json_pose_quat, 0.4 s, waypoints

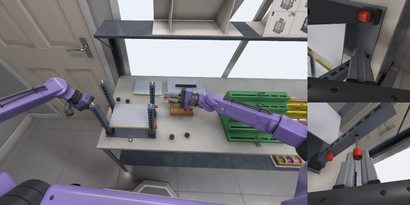R 548 -20 177, 24 96 -18, 49 4 87, 14. L 454 322 117, 3 -57 -82, -5 82 -57, 0. Base. Head 6 52. Camera 125 7 649, 62 6 -78, 10 -99 0
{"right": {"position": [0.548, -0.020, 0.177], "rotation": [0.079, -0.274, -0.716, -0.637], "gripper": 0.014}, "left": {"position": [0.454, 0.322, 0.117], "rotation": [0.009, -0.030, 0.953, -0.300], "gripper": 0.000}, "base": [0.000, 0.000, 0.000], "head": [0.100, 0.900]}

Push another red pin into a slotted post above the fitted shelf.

{"right": {"position": [0.546, 0.018, 0.177], "rotation": [0.077, -0.274, -0.720, -0.634], "gripper": 0.000}, "left": {"position": [0.455, 0.323, 0.116], "rotation": [0.013, -0.033, 0.953, -0.301]}, "head": [0.094, 0.887]}
